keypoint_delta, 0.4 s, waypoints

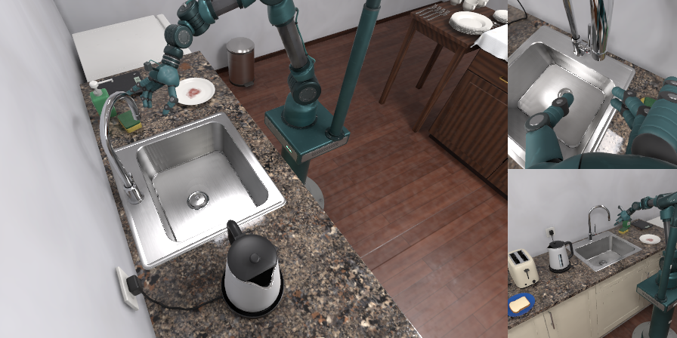R -341 713 829, -35 70 -62, -87 0 49, 61, tips 0 -40 144, 35 102 129, 12 39 147, -12 39 146, -35 102 129. Camera 1822, 0 79 61, 100 0 0

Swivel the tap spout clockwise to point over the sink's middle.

R481470498506495493497496494t500499500i500500500m500500500r500500500l500500500
